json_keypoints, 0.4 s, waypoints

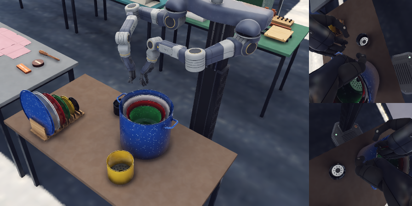R 345 -367 338, 22 -44 -87, -31 81 -49, 0, tips 51 87 77, 21 99 126, 4 97 125, -12 98 123, -40 111 97. L 277 -194 339, -14 47 -87, -34 80 49, 0, tips 50 -87 77, 20 -96 127, 2 -98 127, -13 -107 122, -30 -109 99. Base. Camera 1435 623 1345, -63 -44 -64, -60 80 5
{"right": {"points": [318.4, -314.0, 443.0, 348.2, -374.7, 343.3, 341.9, -358.4, 333.5], "thumb": [50.6, 86.5, 77.1], "index": [20.9, 99.0, 126.1], "middle": [4.1, 96.7, 125.2], "ring": [-12.3, 97.6, 123.4], "little": [-40.4, 111.1, 97.2]}, "left": {"points": [294.2, -250.9, 443.7, 273.5, -186.5, 344.1, 280.4, -202.5, 334.3], "thumb": [50.5, -86.6, 77.3], "index": [20.3, -95.5, 127.1], "middle": [1.8, -97.7, 126.5], "ring": [-12.7, -106.6, 121.7], "little": [-30.1, -108.6, 99.2]}, "base": [0.0, 0.0, 0.000]}

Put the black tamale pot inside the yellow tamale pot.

{"right": {"points": [281.2, -371.3, 356.4, 331.4, -413.5, 255.4, 319.9, -400.1, 246.1], "thumb": [50.6, 86.5, 77.2], "index": [20.9, 99.1, 126.1], "middle": [4.2, 97.3, 125.1], "ring": [-12.4, 98.0, 123.3], "little": [-40.9, 112.5, 96.1]}, "left": {"points": [237.5, -322.5, 357.2, 199.2, -268.6, 256.6, 211.7, -281.0, 247.2], "thumb": [50.4, -86.6, 77.2], "index": [21.2, -100.5, 125.9], "middle": [1.9, -97.4, 126.5], "ring": [-12.8, -106.3, 121.7], "little": [-30.4, -109.4, 98.5]}, "base": [-0.1, 0.1, 0.000]}
